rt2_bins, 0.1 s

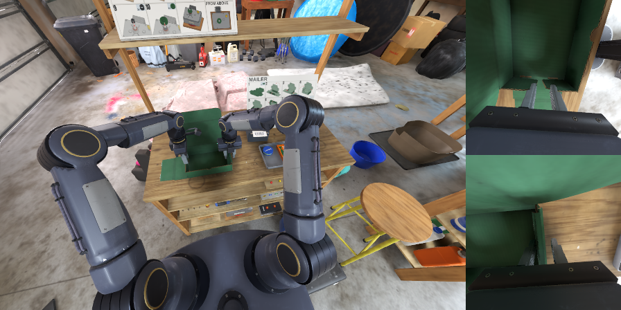R 542 -100 917, 0 0 -100, -1 -100 0, 31. L 540 120 952, -10 0 -100, -100 0 10, 27. Base. Head -12 52. Camera 46 -15 1561, 61 -12 -79, -20 -98 0

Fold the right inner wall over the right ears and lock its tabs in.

0 128 128 140 128 128 128 184 128 128 128 128 128 128 186 128 128 128 128 128
